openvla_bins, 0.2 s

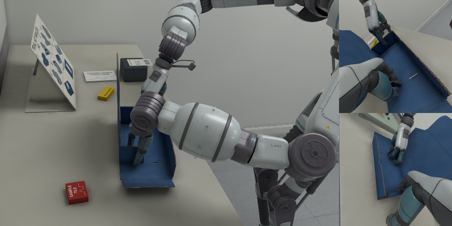R -73 -18 1430, -16 72 67, -57 49 -66, 50, tips 21 9 153, 22 106 155, 9 54 92. L -107 153 1207, -20 92 35, 21 39 -90, 19, tips 21 -53 151, 31 -70 151, 6 -115 148. Base. Camera 772, 10 -86 -50

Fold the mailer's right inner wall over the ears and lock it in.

128 127 125 124 129 127 75 128 128 128 128 128 128 128 128 128 128 128 128 128 128 128 8 128 128 128 128 128 128 128 128 128 128 128 128
